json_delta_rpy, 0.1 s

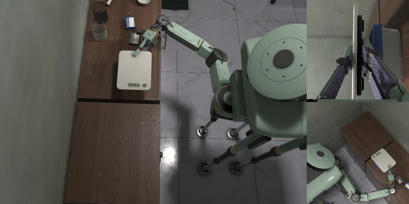R 642 -310 108, 55 84 -1, -1 -1 -100, 14. Camera 585 421 1322, -3 -36 -93, -100 -2 4

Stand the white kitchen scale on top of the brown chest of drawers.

{"arm": {"position": {"x": 1.4, "y": 9.8, "z": 4.0}, "rotation": {"roll": 0.3, "pitch": 0.0, "yaw": -0.5}, "grip": 0.00}}
